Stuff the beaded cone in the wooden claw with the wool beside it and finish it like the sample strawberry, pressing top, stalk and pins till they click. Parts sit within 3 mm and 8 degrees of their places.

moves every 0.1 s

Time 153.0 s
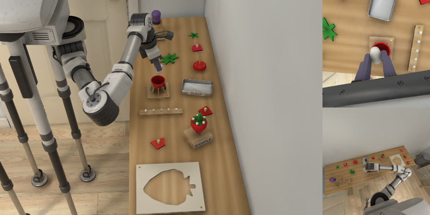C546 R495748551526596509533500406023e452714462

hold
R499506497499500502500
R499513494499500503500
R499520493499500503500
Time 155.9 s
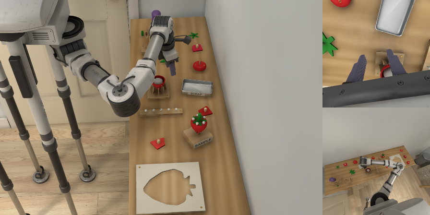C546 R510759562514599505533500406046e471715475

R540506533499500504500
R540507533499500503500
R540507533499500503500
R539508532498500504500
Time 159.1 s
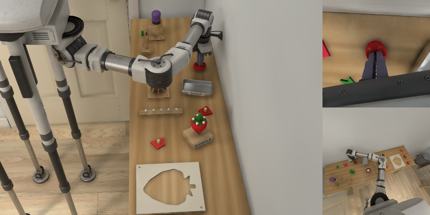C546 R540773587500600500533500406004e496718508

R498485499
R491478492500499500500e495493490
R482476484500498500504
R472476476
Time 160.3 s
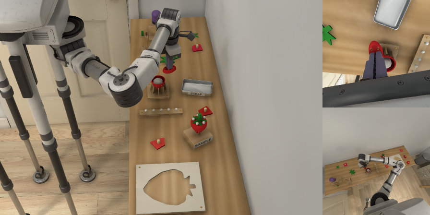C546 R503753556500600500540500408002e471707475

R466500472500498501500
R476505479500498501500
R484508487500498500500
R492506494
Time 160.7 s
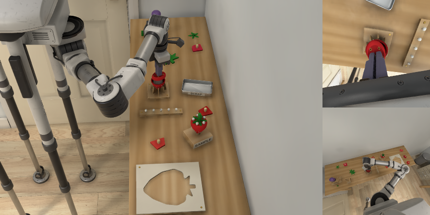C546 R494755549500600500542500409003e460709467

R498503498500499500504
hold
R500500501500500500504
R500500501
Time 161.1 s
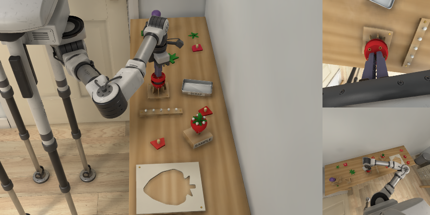C546 R494755549500600500542500409004e459710467

hold
R500500500500500500504
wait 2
R500503499
R500506499
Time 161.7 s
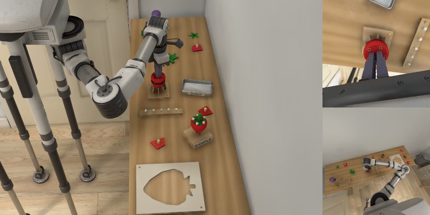C546 R494756548500600500542500409005e459710467

R500508500
R500507500
R500506500
R500505500
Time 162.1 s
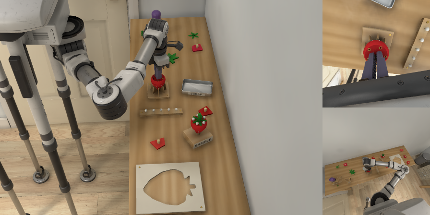C546 R494758548500600500542500409005e459711466

R500507500
R500509500
R500511500
R500512500
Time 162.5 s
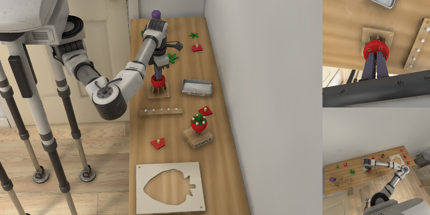C546 R494759548501600500542500409005e459711466

hold
R500511500
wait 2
R500505500
R500501500500500501518
R500499500
hold
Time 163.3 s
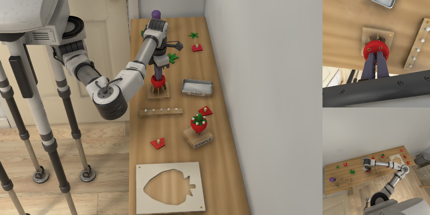C546 R494759548500600500542499409013e459711466

hold
R500499500
R500493500
R501485502
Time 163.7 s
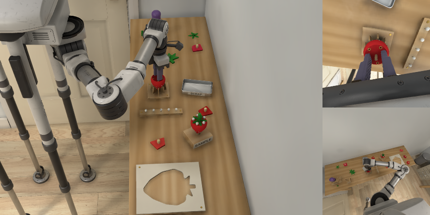C546 R494758548500600500542500409023e459711466

R504475509
R509471519
R515476534
R520486546
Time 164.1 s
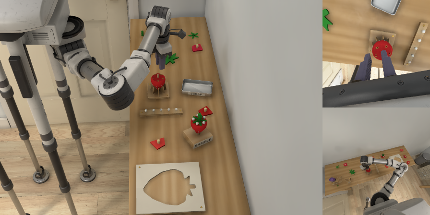C546 R497747555500600500542500409023e466704472

R523496553
R523502554
R523506553
R523509553
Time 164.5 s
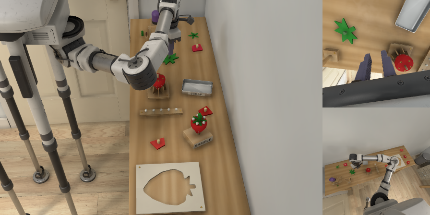C546 R506747577500600500542500409023e484700491

R523511553
R523513553
R523514552
R523516552
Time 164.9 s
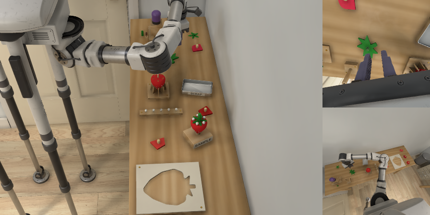C546 R516751598499600500542500409023e495701511

R523517551
R523518551500500499500
R522519550
R522520550
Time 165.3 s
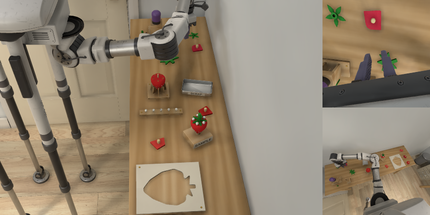C546 R524758619499600500542500409023e502705532

R522521550
R522523549
R521524546
R519524540
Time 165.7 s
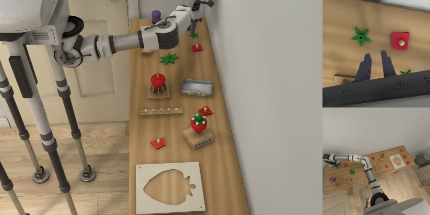C546 R533767639499600500542500409023e503710554

R514522529
R509518518
R505511507500500499500
hold
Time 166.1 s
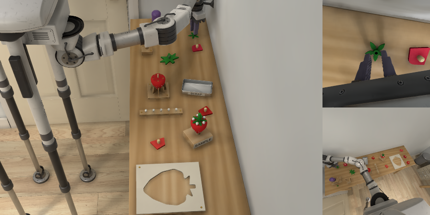C546 R537774648499600500542500409023e501714565

hold
hold
hold
R500504500
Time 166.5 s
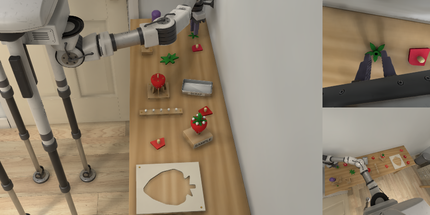C546 R537774648500600500542500409023e501714565

R500508500
R500510500
R500509500
R500506500
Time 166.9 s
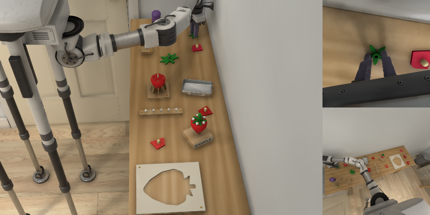C546 R537777648499600500542500409023e501716565

hold
hold
R500500500500500499477
hold
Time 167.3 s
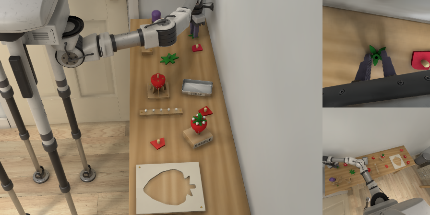C546 R537778648500600500542500409023e501716565

R500500500500500500500
hold
hold
hold
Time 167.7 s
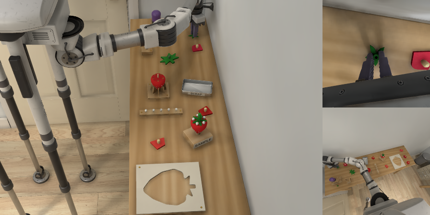C546 R537778648500600500542500409012e501716565

hold
hold
hold
hold
hold
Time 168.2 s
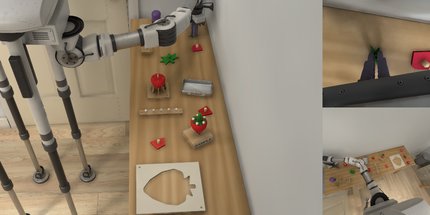C546 R537778648500600500542500409007e501716565

hold
R500493500
R499485498
R495479487500502500500
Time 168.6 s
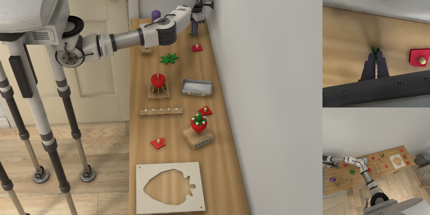C546 R536774647500600500542500409006e501715565

R489479474500503500500
R484479462500504500500
R480481455500504501500
R479483451500505501500
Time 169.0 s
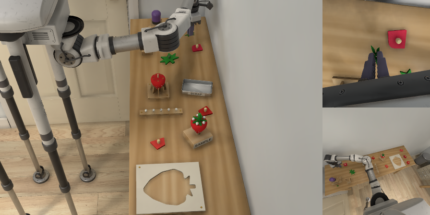C546 R530766632501600500537500407006e503709548

R478485450500505501500
R478485450500505501500
R478486450500504501500
R478487450500504501500
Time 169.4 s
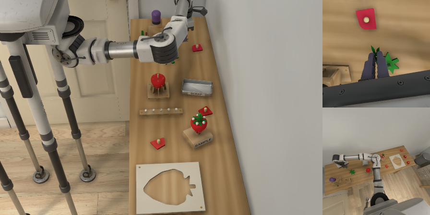C546 R521760612501600501531501405006e501705526

R479487450499504501500
R479487449499505501500
R478488449500505501500
R478489449500504501500
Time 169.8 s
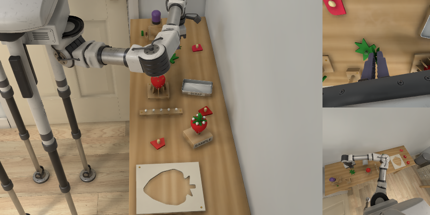C546 R513755591501600501525500403006e493702506

R478490449500504501500
R478490449500504501500
R478491449500505501500
R478492449500505501500
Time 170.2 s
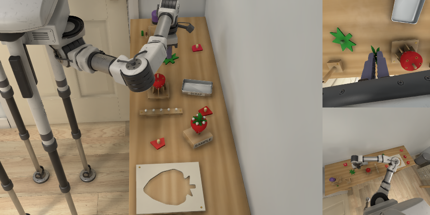C546 R504752571500600501519501402006e480701486

R478493449500504501500
R480496452499504500500
R482499457499504500500
R486503468500505501500
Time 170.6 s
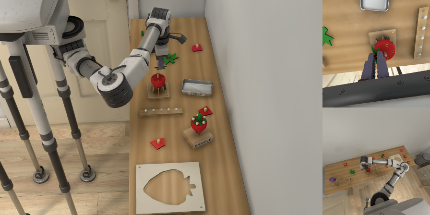C546 R496750552501600500513500401006e463702471

R491506479500504501500
R496505490
hold
R500500500
R500500500
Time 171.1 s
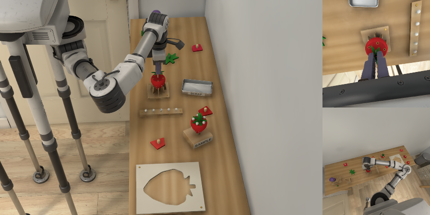C546 R494752549500600500511500401006e458704467

hold
R500501500500504500500
R500503500500509500500
R500506499500510500500
R500508499
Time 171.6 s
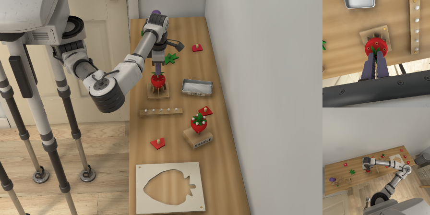C546 R494753548500600500502500400006e457704467

R500509500
R500511500
R500514500
R500516500
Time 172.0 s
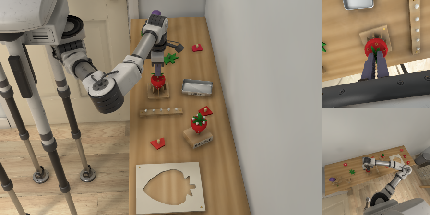C546 R494754548501600501500501400006e457704466

R500517500
hold
R500517500
hold
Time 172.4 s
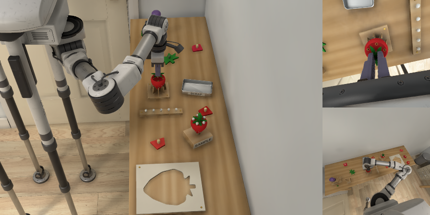C546 R494754548500600501500501400008e457704466

hold
R500508499
R500499500
R500490500
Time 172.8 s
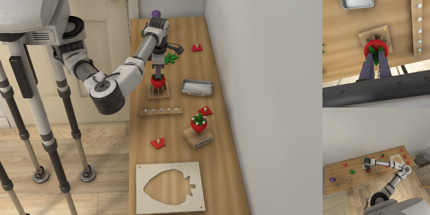C546 R494755548500600500500500400012e457705466

hold
R500500500500500500510
hold
R500500500500500500494
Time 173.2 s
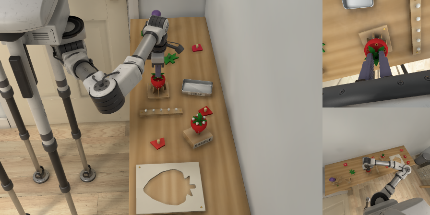C546 R494755548500600500500500400013e457704466

R500500500500500500497
hold
R500500500500500500490
hold
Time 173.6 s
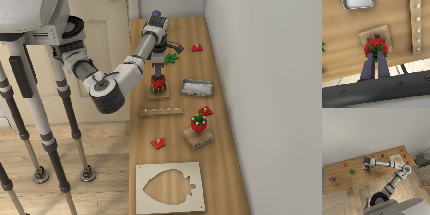C546 R494755548500600500500500400012e457704466

hold
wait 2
R500495500
R499489502
R497485515500500499500
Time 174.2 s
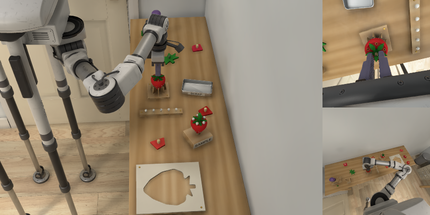C546 R494753549500600500500500400012e457703467

R494486531500500498510
R492488545
R490490552500499498500e537476536
R489491555500499498500
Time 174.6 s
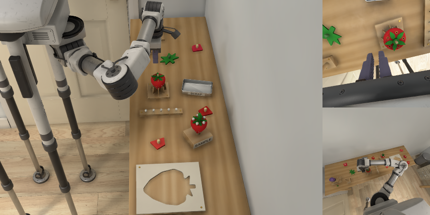C546 R491748564502600500501500400012e469696477

R489493556500499498500
R489495556500500498500
R489497556500499497500e539498552
R489498556e537504554
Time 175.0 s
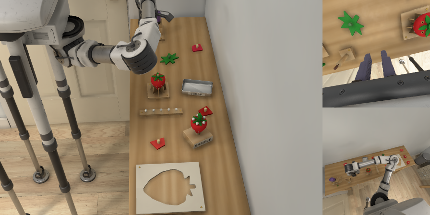C546 R487745587506600499502499400022e484689497

R489499556501499498500
R489501555500500498500e526499559
R488503555500499497500e524507561
R489506555e519506561
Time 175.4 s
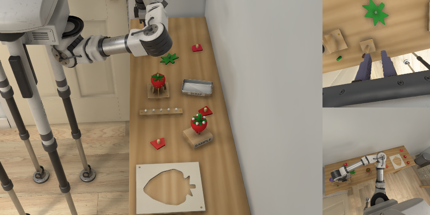C546 R482745609509600500503499400022e496690521

R490508555501499497500e511500559
R489511554
R489515552501499497500
R491522550
